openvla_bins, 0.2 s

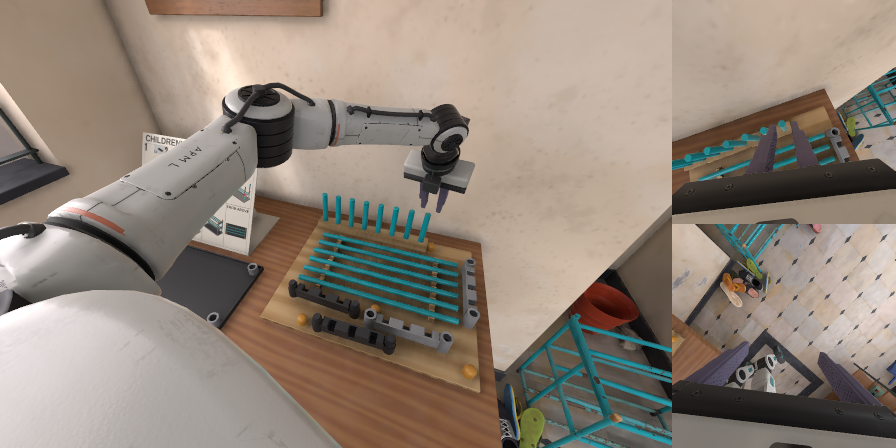R 470 350 60, 0 76 64, 26 62 -74, 128. L 244 -50 670, 24 43 87, 86 33 -40, 27. Base. Head 40 40. Camera 573, 0 -77 -64

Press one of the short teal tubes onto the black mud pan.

128 128 128 128 128 128 255 133 129 145 128 128 128 54 128 128 128 128 128
